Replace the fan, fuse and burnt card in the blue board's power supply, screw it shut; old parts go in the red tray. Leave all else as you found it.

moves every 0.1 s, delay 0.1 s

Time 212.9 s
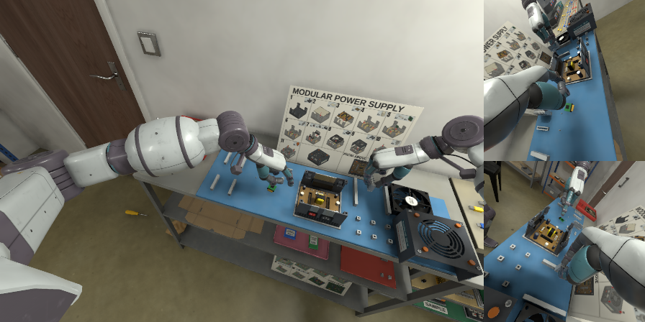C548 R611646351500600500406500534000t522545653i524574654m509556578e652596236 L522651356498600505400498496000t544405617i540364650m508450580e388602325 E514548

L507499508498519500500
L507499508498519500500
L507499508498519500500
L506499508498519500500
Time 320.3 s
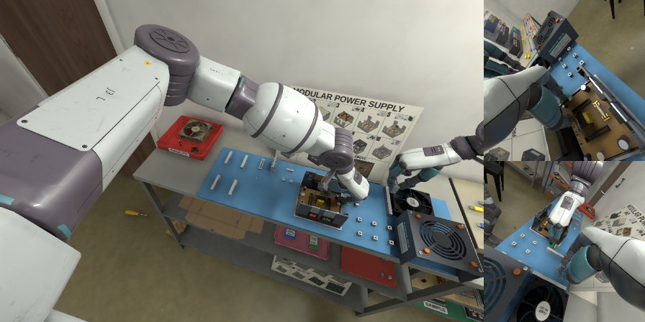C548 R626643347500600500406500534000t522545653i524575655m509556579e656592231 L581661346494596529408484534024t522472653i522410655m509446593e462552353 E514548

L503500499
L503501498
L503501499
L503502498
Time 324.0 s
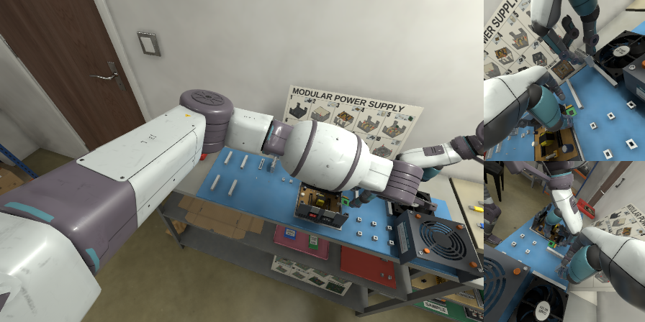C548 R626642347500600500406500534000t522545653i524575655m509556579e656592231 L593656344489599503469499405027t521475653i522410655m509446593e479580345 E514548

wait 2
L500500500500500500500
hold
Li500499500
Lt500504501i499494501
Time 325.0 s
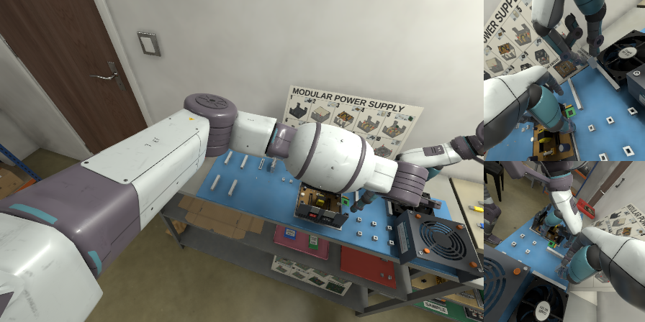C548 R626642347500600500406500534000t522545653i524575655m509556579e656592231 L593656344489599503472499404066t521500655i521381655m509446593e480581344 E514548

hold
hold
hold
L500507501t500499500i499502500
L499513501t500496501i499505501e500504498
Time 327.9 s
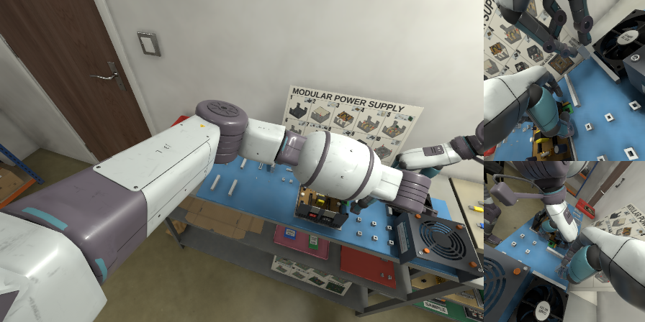C548 R626643347500600500406500534000t522545653i524575655m509556579e656592231 L593662344478597506472499404026t524473633i524407638m509446592e487585340 E514548

Lm500500496
L499500500m500500496
Lm500500496
hold
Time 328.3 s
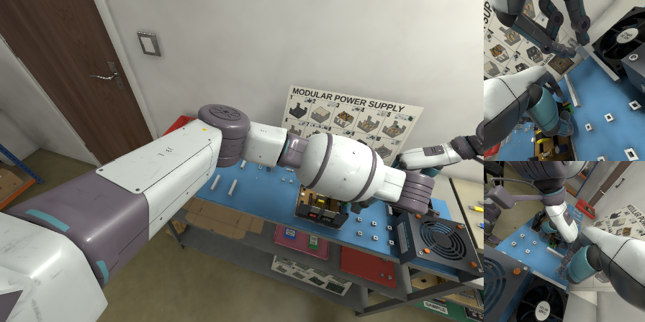C548 R626642347500600500406500534000t522545653i524575655m509556579e656592231 L593662344476597506472500404024t524472633i524408638m509446586e487585340 E514548

Lt500503500i500500497m500500508
Lm500499508
Li500500498m500499507
hold
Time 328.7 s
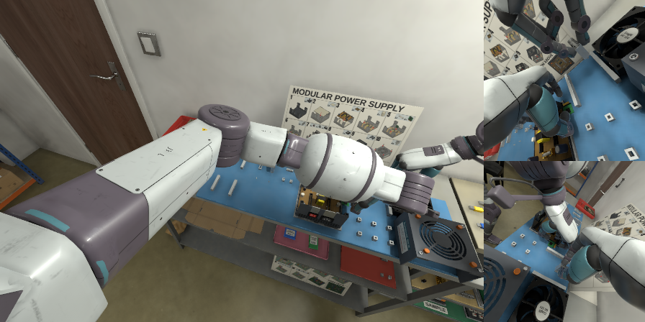C548 R626642347500600500406500534000t522545653i524575655m509556579e656592231 L592662344476597506472500404026t524474633i524409635m509446592e487585340 E514548

hold
L500503501501502501500e500505498
L500507501501503502500e499510496
L499510501501504503500e498513496
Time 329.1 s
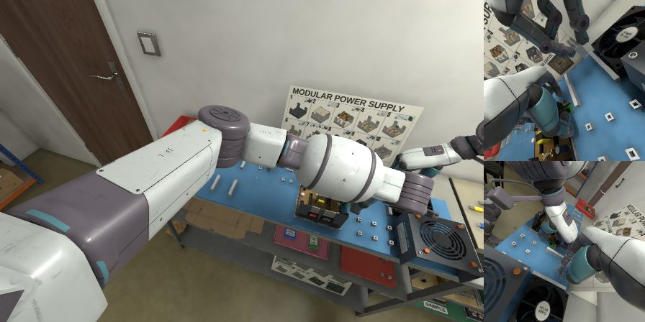C548 R626643347500600500406500534000t522545653i524575655m509556579e656592231 L592664345475597508470500405027t524474633i525409635m509445593e487587339 E514548

L499509501501505503500e498512496
L499509501501504502500e497513496
L499508501e497513496
L498509500500501501500e497514495
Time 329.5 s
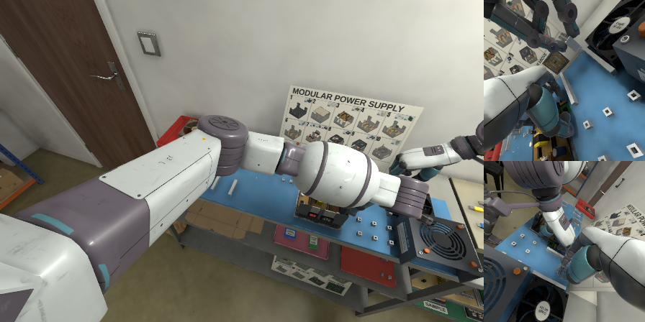C548 R626642347500600500406500534000t522545653i524575655m509556579e656592231 L592666345473596510465500406027t524474633i525409635m509445593e486591338 E514548

L498508500e497514495
L500505501
L500503500
hold
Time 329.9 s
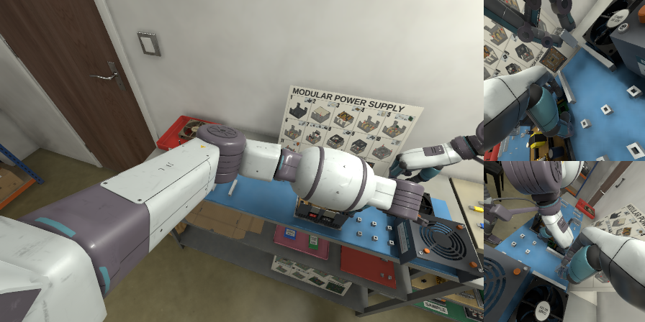C548 R626642347500600500406500534000t522545653i524575655m509556579e656592231 L592669345472595510465499406027t524474633i525409635m509445593e485596336 E514548

hold
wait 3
L500501500
hold
L500501500
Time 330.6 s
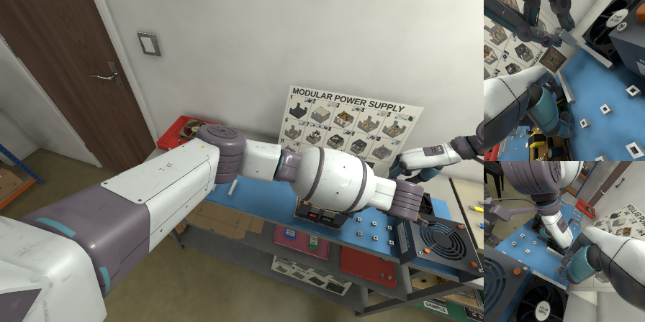C548 R626642347500600500406500534000t522545653i524575655m509556579e656592231 L592669345472595510465499406027t524474633i525409635m509445593e485596336 E514548

L500501500
hold
L500502500
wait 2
L500501499501500500500
L499501499505500498500
L499501499509500497500
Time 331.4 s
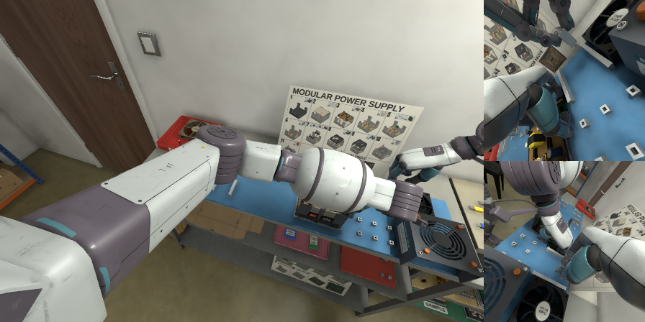C548 R626643347500600500406500534000t522545653i524575655m509556579e656592231 L592670345473595511465501406027t524474633i525409635m509445593e485596336 E514548

L499500499507500497500
hold
Lt501501501
hold
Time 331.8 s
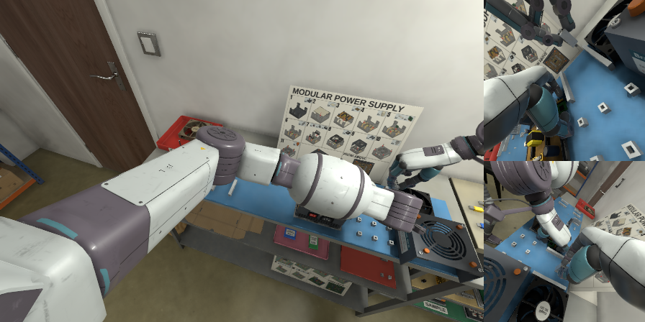C548 R626642347500600500406500534000t522545653i524575655m509556579e656592231 L592670345476595518465509407027t524474633i525409635m509445593e485597336 E514548

hold
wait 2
L500501501500500501500
L500501503499500501500
hold
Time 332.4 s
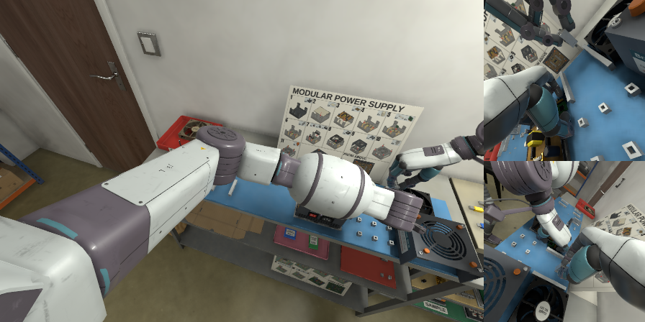C548 R626642347500600500406500534000t522545653i524575655m509556579e656592231 L592670346475595517465508407027t524475633i525409635m509445593e485597336 E514548

L500500502t500501501
Lt500497501i501504500
Lt500495500i501505500
L500501501i501505500
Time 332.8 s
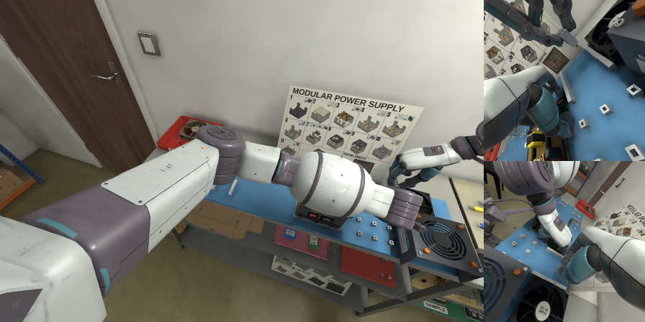C548 R626642347500600500406500534000t522545653i524575655m509556579e656592231 L592669346475595517465508407024t524473634i525412635m509445593e485597336 E514548

Lt500496500i500505500
Lt500497500i500505500
Li500505500
Lt500497500i501505500
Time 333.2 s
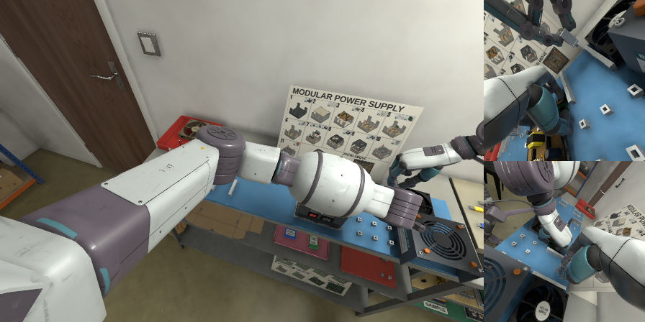C548 R626642347500600500406500534000t522545653i524575655m509556579e656592231 L591670346475595517465508407017t524469633i526418635m509445593e485597336 E514548

Lt500497500i501505500
Lt500500499i500501500
Lt500498499i500502499m500500498
Li500503498m500501496
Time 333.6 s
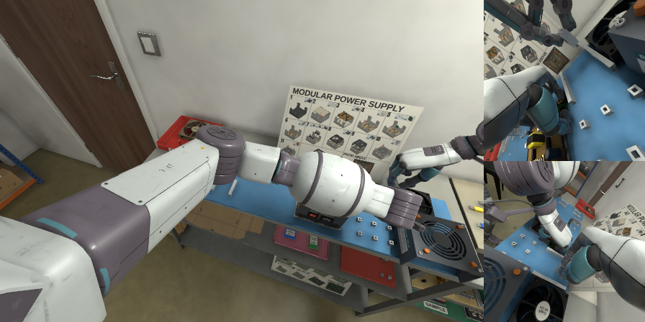C548 R626642347500600500406500534000t522545653i524575655m509556579e656592231 L592670346475595517465508407016t524469633i526420636m509445593e485597336 E514548

hold
Lt501496498i501505498m500500496
Lm500500496
Lm500500496
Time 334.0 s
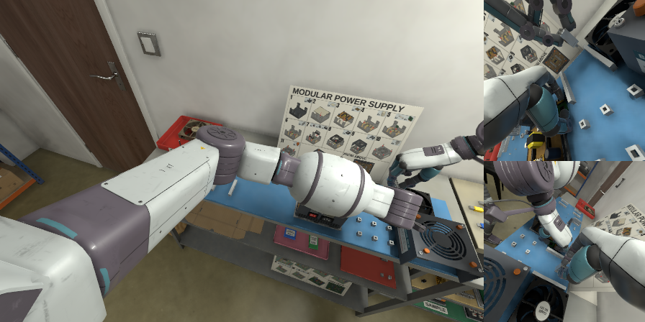C548 R626642347500600500406500534000t522545653i524575655m509556579e656592231 L592670346475595517465508407015t524468634i526419635m509446587e485597336 E514548

L500501500m500500496
hold
Lm500500496
hold
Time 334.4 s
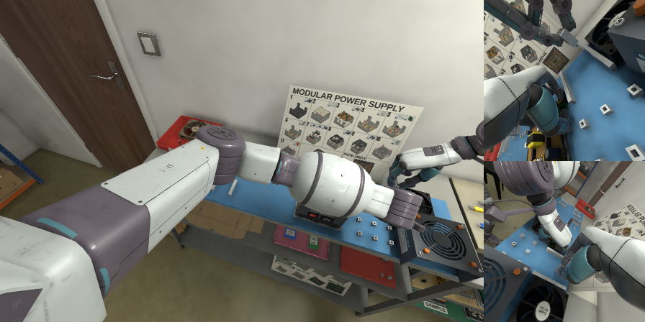C548 R626642347500600500406500534000t522545653i524575655m509556579e656592231 L592670346475595517465508407015t524467634i526419636m509446583e485597336 E514548

Lm500500497
Lm500499498
hold
hold
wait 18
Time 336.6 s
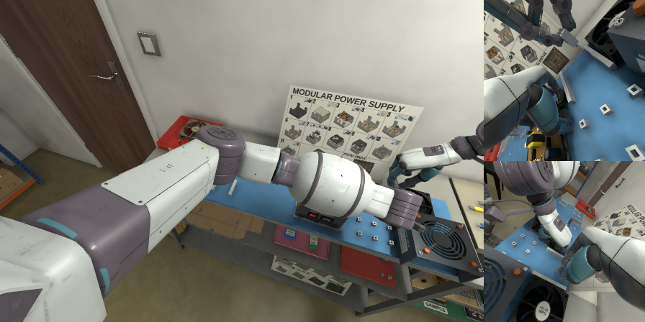C548 R626642347500600500406500534000t522545653i524575655m509556579e656592231 L592670346475595517465508407015t524467634i526419636m509445580e485597336 E514548

hold
hold
hold
hold
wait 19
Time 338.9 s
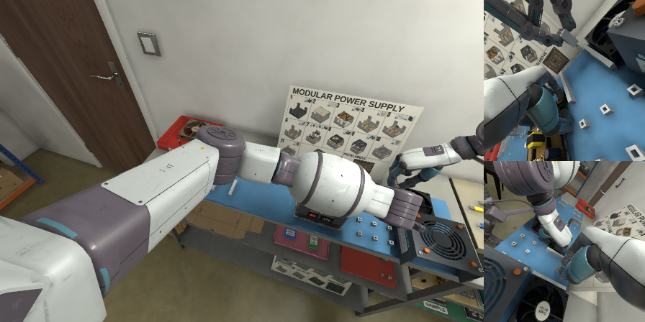C548 R626642347500600500406500534000t522545653i524575655m509556579e656592231 L592670346475595517465508407015t524467634i526419636m509445580e485597336 E514548

hold
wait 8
L500499500
L500497500
L500493500
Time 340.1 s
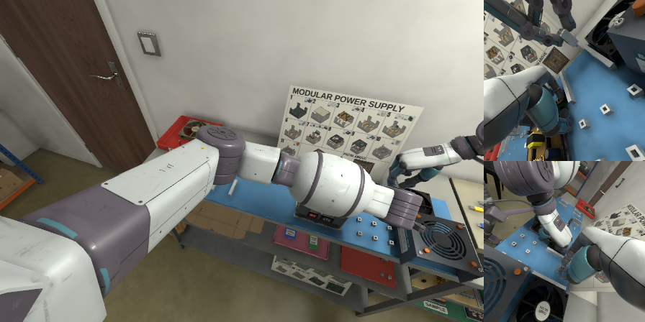C548 R626642347500600500406500534000t522545653i524575655m509556579e656592231 L592669346475595517465508407015t524467634i526419636m509445580e485597336 E514548

L501491500t500498499m500499499
L502490499t500499500i500504499m500500501
L502491499499500500500t500500499m500500503e500504498
L502490499m500501504e499508497
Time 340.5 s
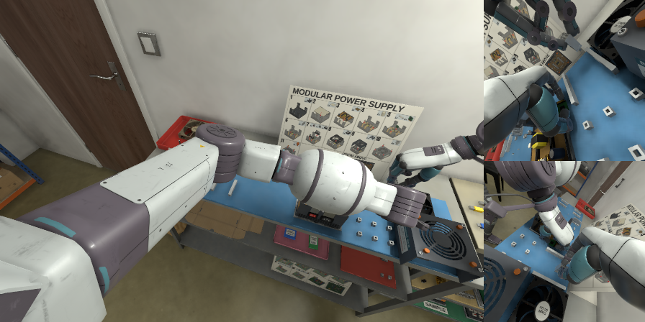C548 R626642347500600500406500534000t522545653i524575655m509556579e656592231 L592666346475595517465508407015t525467634i526419635m509444579e485595337 E514548

L502492500t500499499m500501504e499508496
L502494500e500504498
hold
hold
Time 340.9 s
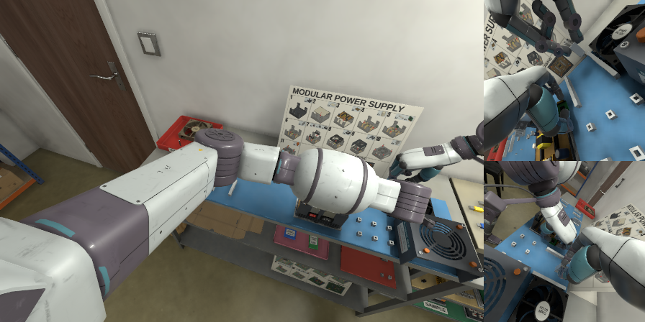C548 R626642347500600501406500534000t522545653i524575655m509556579e656592231 L593663346475595517465507407014t525468634i526420636m509446584e484598336 E514548

hold
L500488500
L501476499
L501467499
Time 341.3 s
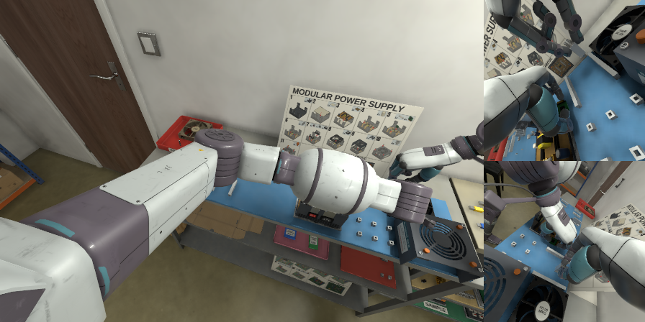C548 R626642347500600500406500534000t522545653i524575655m509556579e656592231 L593660345475595517465507407014t525468634i526420636m509446584e484596336 E514548

L501468500e501485507
L499471501498500498500e495487508
L496476502497501496500e487491508
L490483505494501492500e474499508
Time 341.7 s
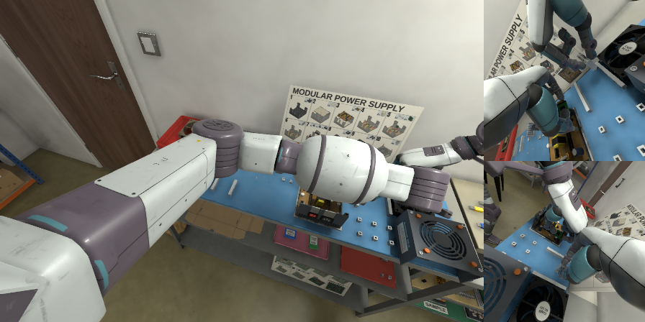C548 R626642347500600500406500534000t522545653i524575655m509556579e655592231 L593647345477596515465507407014t525468634i526420636m509446584e482592339 E514548

L485489507492501489500
L483493508491501487500
L482493508491502487500
L481494510492502488500
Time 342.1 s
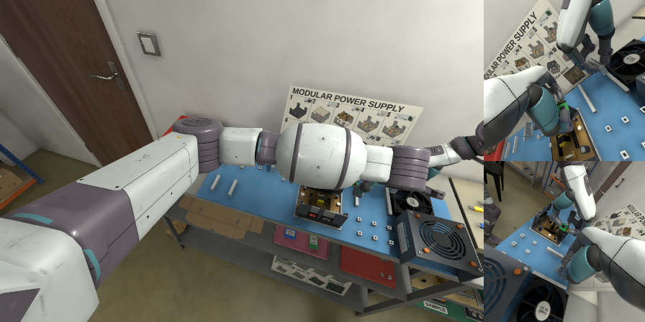C548 R626643347500600500406500534000t522545653i524575655m509556579e656592231 L589643347490599507464503407014t525468634i526420636m509446584e471594342 E514548

L478495512493501489500
L473497514494501492500t500498499m500500499e456504503
L468499517496500495500e456500503
L463499521498500497500t500499499m500499500e456497502
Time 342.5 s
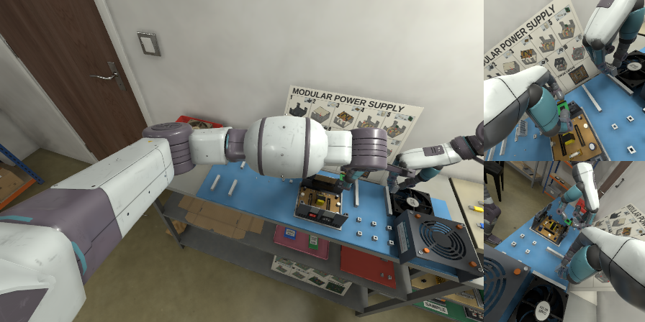C548 R626643347500600500406500534000t522545653i524575655m509556579e656592231 L579641352505600496462499408014t525468634i526420636m509446584e449597344 E514548

L460500523m500500501e456497500
L459500524e456495500
L459501523e458494498
L459501523e459494497
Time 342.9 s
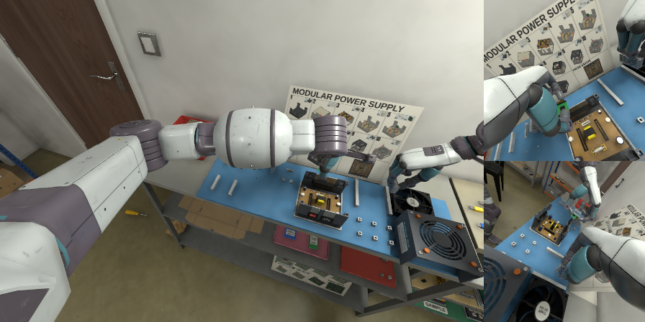C548 R626642347500600500406500534000t522545653i524575655m509556579e656592231 L563641362508600495462498408014t525468634i526420636m509446585e431595343 E514548

L460501523e460494495
L462505522e463495494
L466508521e467496493
L471513520e473499493
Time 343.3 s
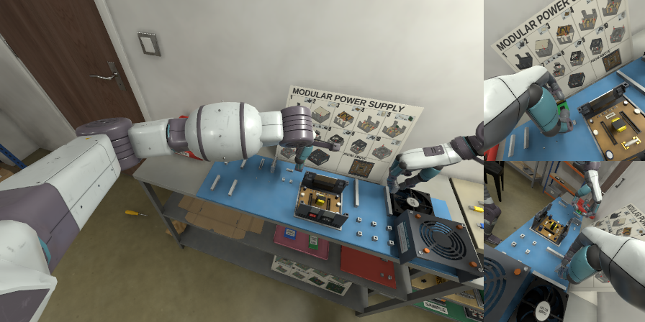C548 R626642347500600501406500534000t522545653i524575655m509556579e656592231 L547642371507600495462498408014t525468634i526420636m509446585e416593341 E514548

L475516519e477501493
L477519518
L478519518
L482518515
